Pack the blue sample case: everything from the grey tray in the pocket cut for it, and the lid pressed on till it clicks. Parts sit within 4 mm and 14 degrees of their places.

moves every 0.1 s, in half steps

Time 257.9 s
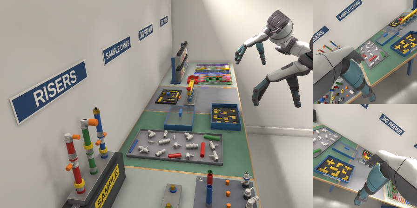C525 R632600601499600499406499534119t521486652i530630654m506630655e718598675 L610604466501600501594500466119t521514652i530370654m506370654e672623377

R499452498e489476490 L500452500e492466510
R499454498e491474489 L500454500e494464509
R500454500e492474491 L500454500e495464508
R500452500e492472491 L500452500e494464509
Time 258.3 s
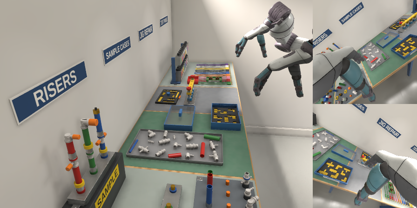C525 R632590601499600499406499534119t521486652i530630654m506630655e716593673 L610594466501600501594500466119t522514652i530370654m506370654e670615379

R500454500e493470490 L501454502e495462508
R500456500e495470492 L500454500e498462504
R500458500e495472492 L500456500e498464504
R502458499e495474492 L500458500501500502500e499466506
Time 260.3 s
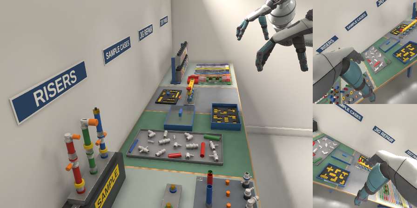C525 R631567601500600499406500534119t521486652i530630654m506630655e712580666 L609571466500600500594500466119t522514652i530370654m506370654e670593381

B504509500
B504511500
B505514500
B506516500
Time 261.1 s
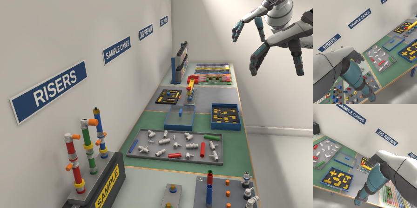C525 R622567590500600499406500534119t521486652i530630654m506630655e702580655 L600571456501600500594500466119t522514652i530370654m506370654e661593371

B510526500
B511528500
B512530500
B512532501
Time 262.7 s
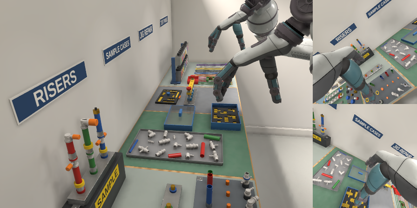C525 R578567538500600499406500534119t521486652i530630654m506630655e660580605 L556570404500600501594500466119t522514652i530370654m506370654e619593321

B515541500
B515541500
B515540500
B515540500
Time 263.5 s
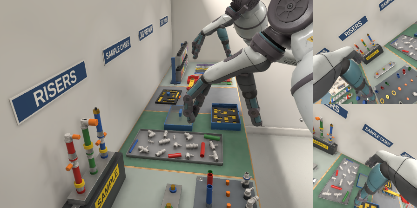C525 R555567511500600499406500534119t521486652i530630654m506630655e637580578 L534571376501600501594500466119t522514652i530370654m506370654e596593293

B513534501
B512533500
B511531500
B511529500
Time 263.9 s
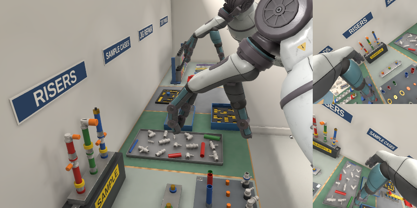C525 R547567501500600499406500534119t521486652i530630654m506630655e627580566 L525571366501600501594500466119t522514652i530370654m506370654e587593282

B511527500
B510525500
B508524500
B507522500
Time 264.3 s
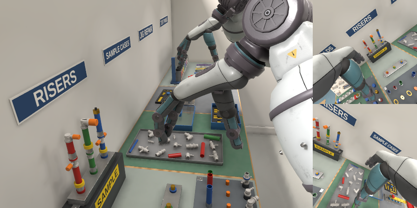C525 R539567492500600499406500534119t521486652i530630654m506630655e620580557 L518571357501600501594500466119t522514652i530370654m506370654e579593273

B507519500
B507516500
B506514500
B504512500
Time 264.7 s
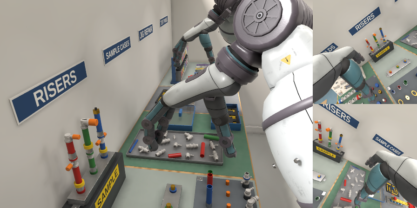C525 R534567486500600499406500534119t521486652i530630654m506630655e615580552 L513571351501600501594500466119t522514652i530370654m506370654e574593267

B503510500
B503507500
B502505500
hold
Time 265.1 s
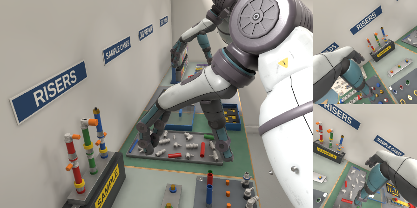C525 R532567483500600499406500534119t521486652i530630654m506630655e612580549 L510571348501600501594500466119t521514652i530370654m506370654e572593264

hold
hold
hold
hold
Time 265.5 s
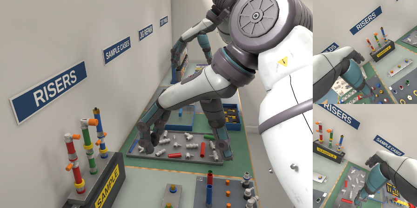C525 R532567483500600499406500534119t521486652i530630654m506630655e612580549 L511570349500600501594500466119t522514652i530370654m506370654e572593264

hold
hold
hold
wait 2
Ri498500500m500484500
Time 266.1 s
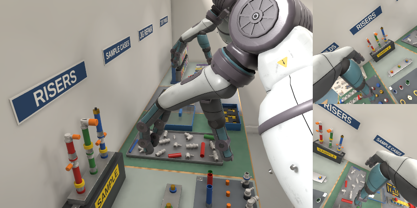C525 R532567483500600499406500534119t521486652i530630654m506630655e612580549 L511570349501600501594500466119t522514652i530370654m506370654e572593264

Ri495500500m500452488
Ri493500499m502432459
Ri494500499m503447443
Rm503476455
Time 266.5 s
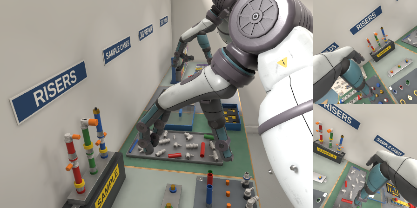C525 R532567483500600499406500534088t521486652i523629653m508560614e612580549 L510571349501600501594500466119t522514652i530370654m506370654e572593264

hold
Rm500499494
hold
R497506502t500502501i500491502
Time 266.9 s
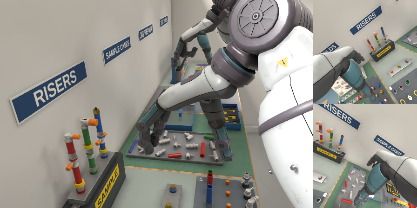C525 R532567483500600499406500534085t521486652i522629653m509554593e612580549 L511570349501600501594500466119t522514652i530370654m506370654e572593264

R485524507t500505501i500487502e519488514
R472544511500496500500t500508501i500486501e535476525
R458564520500486500500t500510501i500489500e540496529
R449580524499476503500t500511501i500490500e530532521
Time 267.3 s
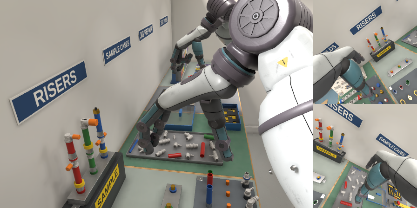C525 R528573484500600500405500532072t522492653i522614654m508554593e617577552 L511570349501600501594500466119t522514652i530370654m506370654e572593264

R441594526499470503500i500490500e521558515
R436598527499468503500i500490500e518562510
R435600528498468501500t500502498i500490500e511572502
R436598527499468503500t500506499i500489500e509574499
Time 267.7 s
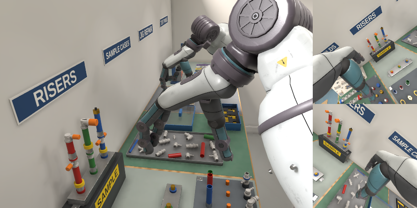C525 R514595491500600500400500508054t522502654i522600654m508554593e620590554 L510570349500600501594500466119t522514652i530370654m506370654e572593264

R438598526499466503500t499509499i500489500
R439598527499466503500t500510500i501489500
R437598529499468503500t500510500i501489500
R436600527499468503500t500511500i500496500
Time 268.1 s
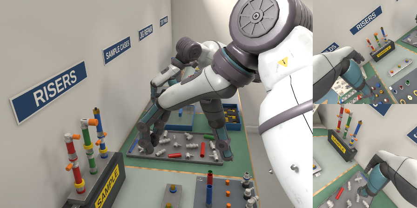C525 R501615496499600499401499484035t521514653i523586655m508554593e620602552 L511570349500600501594500466119t522514652i530370654m506370654e572593264

R436598527498468504500t500511500i500496500
R436600527498468504500t500511500e482540476
R436598527500468504500t500511500e474534471
R436598527500466504500t500502500
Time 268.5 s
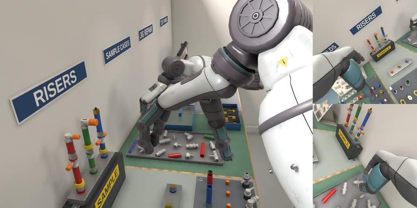C525 R487635502498600498408497461020t521528653i523582655m508554593e616610547 L511570349500600500594500466119t522514652i530370654m506370654e572593264

R435598528499466503500t500505499i501492499m500500498
R435596528499468503500t500501500i500499500m500501500
R436588527499470503500t500504500i500502500
R441578526501474502500t500503501m500500501
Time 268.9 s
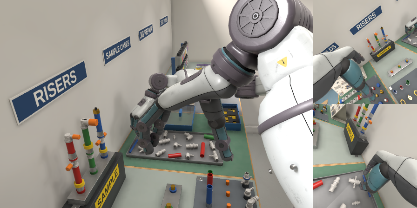C525 R474655508497600496420496440016t521531653i523580654m508555593e605616535 L510571349500600500594500466119t522514652i530370654m506370654e572593264

R448560522501482502500t500505499i500496499m500499499
R458540515501490502500t501511497i502487497m500499496
R477518508t500503499i500499500m500499500
R493504504t499497501i499506501m500500502
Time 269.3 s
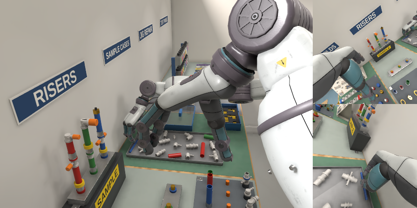C525 R466665511497600495426495433004t522539651i524573653m509554590e594616524 L510571349501600500594500466119t522514652i530370654m506370654e572593264

Rt499495502
R501500502501500502500i499504501
hold
hold
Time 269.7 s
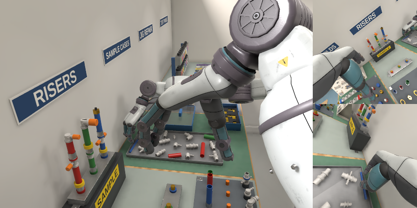C525 R465665512497600496426495433013t521534653i523581655m509554593e595616524 L511570349500600501594500466119t522514652i530370654m506370654e572593264

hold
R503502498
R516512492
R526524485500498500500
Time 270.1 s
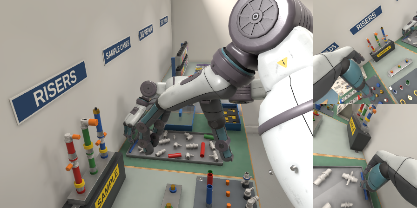C525 R467666511497600496426495433013t521534653i523582655m509554593e596617525 L510571348501600501594500466119t522514652i530370654m506370654e572593264

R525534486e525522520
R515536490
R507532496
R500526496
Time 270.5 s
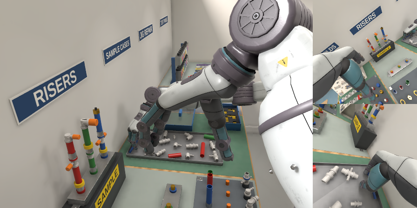C525 R470673509497600497426495432013t521534653i523582655m509554593e600621528 L511570349501600501594500466119t522514652i530370654m506370654e572593264

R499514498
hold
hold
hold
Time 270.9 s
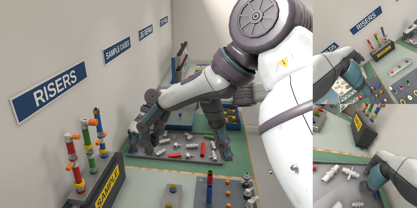C525 R470675508497600497426495432013t521534653i523582655m509554593e600622527 L511570349501600501594500466119t522514652i530370654m506370654e572593264

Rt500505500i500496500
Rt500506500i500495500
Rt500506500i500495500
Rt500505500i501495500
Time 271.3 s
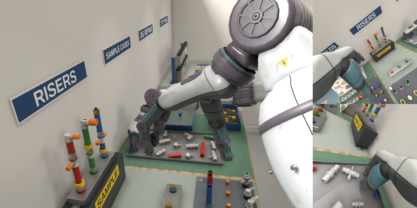C525 R470675508497600497426495432005t521540653i523577655m509554593e600622527 L511571349501600501594500466119t522514652i530370654m506370654e572593264

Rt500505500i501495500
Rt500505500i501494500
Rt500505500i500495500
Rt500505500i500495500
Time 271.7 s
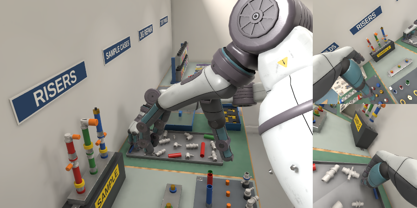C525 R470675508497600497426495432000t521546654i524570655m509554593e600622527 L511570349501600501594500466119t522514652i530370654m506370654e572593264

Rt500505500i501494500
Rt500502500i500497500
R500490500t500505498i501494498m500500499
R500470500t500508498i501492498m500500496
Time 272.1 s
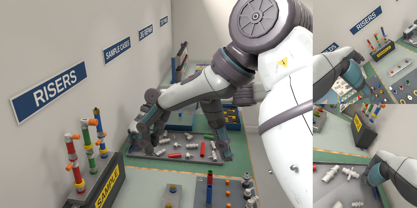C525 R470673508497600496426495432000t521548654i525564655m509554592e600622527 L510571349501600501594500466119t522514652i530370654m506370654e572593264

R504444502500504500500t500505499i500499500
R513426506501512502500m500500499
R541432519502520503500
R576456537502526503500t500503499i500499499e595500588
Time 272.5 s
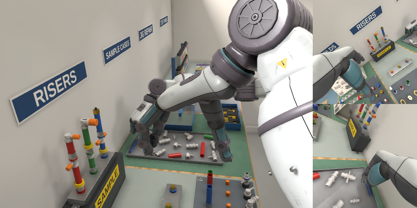C525 R474661510495600498421495438000t521549654i525565655m509554590e606619535 L510571348501600501594500466119t521514652i530370654m506370654e572593264

R602482551502528503500m500500501
R610496555500528504500m500500501
R611506554502528503500t500502499i500502500m500500502
R610508553502530503500
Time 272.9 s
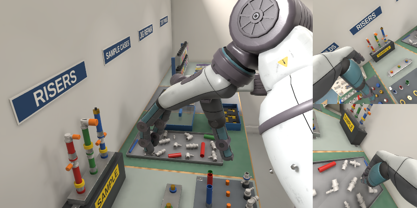C525 R499659523492600503409494459000t521547654i525564655m509554592e632621553 L511570349500600501594500466119t522514652i530370654m506370654e572593264

R607506552502528503500
R609506554504528502500t500504499i500502500e619482552
R609504554503528501500
R609506554503528501500
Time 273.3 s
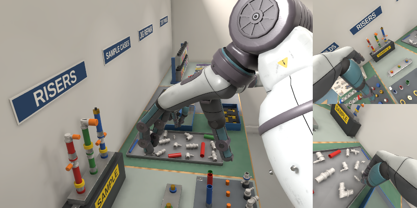C525 R522659534490599507403492479000t521547654i525564655m509554592e658618565 L511570349501600501594500466119t522514652i530370654m506370654e572593264

R607506552503528501500
R607506552504528500500t500503499
R606504553506528501500
R606504553506530501500
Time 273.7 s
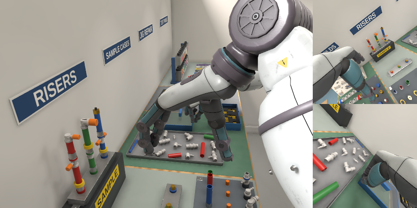C525 R545660545491599513400491500000t521547654i526564655m509554592e683611570 L510571349501600501594500466119t521514652i530370654m506370654e572593264

R609506554504530500500
R609504554504528500500
R605506551504526500500
R598504549503526498500
